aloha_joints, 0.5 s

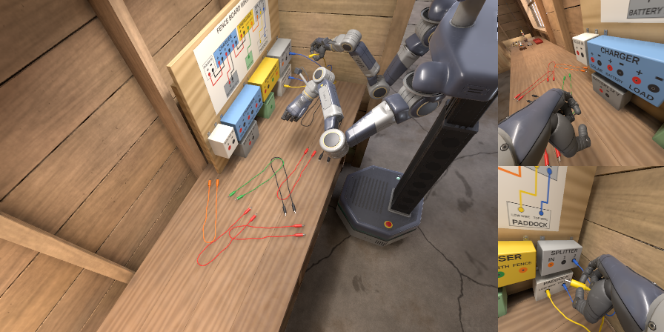R joints -25 34 4 110 -42 -92 54, 557 -153 260, 51 7 -86, 61 -73 31, 1, tips 18 34 106, 19 57 108, 6 45 63, -10 43 56, -22 42 51. L joints 35 67 -80 100 22 -109 129, 555 201 180, 42 -12 -90, -29 -96 0, 11, tips 17 -29 106, 18 -66 108, 6 -44 74, -10 -40 66, -21 -39 60. Torso joints 635. Base. Camera 201 1015 1047, 37 -46 -81, -88 -44 -16
[0.606, 1.164, -1.389, 1.749, 0.391, -1.908, 2.249, 0.11, 0.017, -0.029, 0.106, 0.018, -0.066, 0.108, 0.006, -0.044, 0.074, -0.010, -0.040, 0.066, -0.021, -0.039, 0.060, -0.429, 0.588, 0.063, 1.917, -0.725, -1.608, 0.939, 0.01, 0.018, 0.034, 0.106, 0.019, 0.057, 0.108, 0.006, 0.045, 0.063, -0.010, 0.043, 0.056, -0.022, 0.042, 0.051, 0.635, 0.000, 0.000, 0.000]

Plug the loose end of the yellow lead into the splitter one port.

[0.607, 1.164, -1.389, 1.749, 0.391, -1.908, 2.249, 0.12, 0.017, -0.029, 0.106, 0.018, -0.066, 0.108, 0.006, -0.044, 0.074, -0.010, -0.040, 0.065, -0.021, -0.039, 0.060, -0.445, 0.624, 0.044, 1.866, -0.833, -1.633, 1.007, 0.00, 0.019, 0.040, 0.104, 0.020, 0.051, 0.106, 0.006, 0.045, 0.063, -0.010, 0.042, 0.056, -0.021, 0.042, 0.051, 0.635, 0.000, 0.000, 0.000]
